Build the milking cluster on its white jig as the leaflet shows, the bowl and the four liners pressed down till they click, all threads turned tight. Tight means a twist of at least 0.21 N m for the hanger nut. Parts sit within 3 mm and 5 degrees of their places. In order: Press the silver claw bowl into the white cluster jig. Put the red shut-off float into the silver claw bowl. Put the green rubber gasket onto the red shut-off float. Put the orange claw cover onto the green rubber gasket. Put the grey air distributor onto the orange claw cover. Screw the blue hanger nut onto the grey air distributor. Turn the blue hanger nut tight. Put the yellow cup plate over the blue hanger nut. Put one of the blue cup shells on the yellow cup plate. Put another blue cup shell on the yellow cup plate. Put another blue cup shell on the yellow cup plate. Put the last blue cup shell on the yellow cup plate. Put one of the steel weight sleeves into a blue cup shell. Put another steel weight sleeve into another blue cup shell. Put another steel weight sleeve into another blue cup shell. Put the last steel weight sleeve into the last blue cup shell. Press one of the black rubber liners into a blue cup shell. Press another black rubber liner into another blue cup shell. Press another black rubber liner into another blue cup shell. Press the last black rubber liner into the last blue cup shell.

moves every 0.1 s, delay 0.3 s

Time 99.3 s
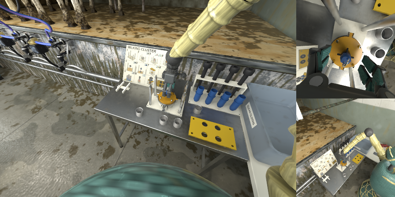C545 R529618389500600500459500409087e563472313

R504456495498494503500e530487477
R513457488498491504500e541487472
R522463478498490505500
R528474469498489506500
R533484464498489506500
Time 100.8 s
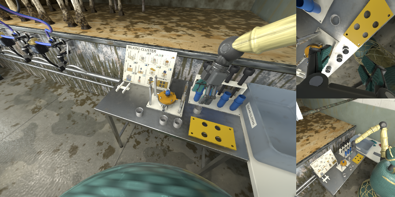C545 R566597350477597491507492401087e631476266

R524538474500489506500e537538486
R520542480500490506500e532538494
R513546485501490506500e527537503
R508545490501491506500e522535509
R504535495501493505500e515527510
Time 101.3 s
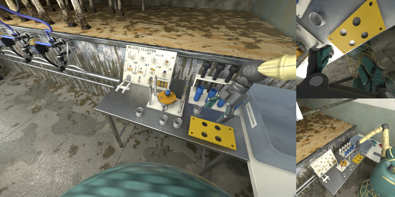C545 R581613334468594486527495404087e653496255

R501523498501496503500e508518508
R499511499501498501500e503509505
R499504499500499500500
hold
hold
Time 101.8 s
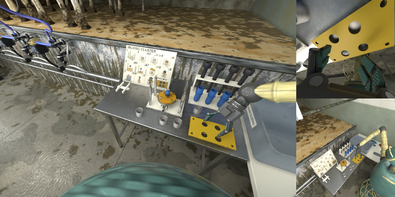C545 R584632330461591483540500408087e661509258

hold
R501507501
R502514501
R502517501
R501516500e501508509
